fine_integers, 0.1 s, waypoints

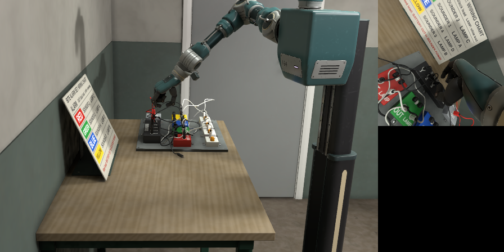R 401 -474 131, 2 -21 -98, 99 12 0, 8, tips 18 30 107, 18 64 108, 6 43 74, -10 40 66, -22 39 59. Base. Camera 774 1261 591, -26 -92 -29, -97 26 3
40142,-47441,13084,19728,22287,-2103,829,1769,3034,10652,1804,6384,10791,634,4343,7428,-983,4020,6634,-2152,3886,5926,0,0,0

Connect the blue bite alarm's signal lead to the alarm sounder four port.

41174,-44429,13101,20317,23390,-527,866,1769,2962,10689,1796,6426,10813,625,4300,7422,-993,3996,6593,-2092,3904,5910,-6,-2,-1
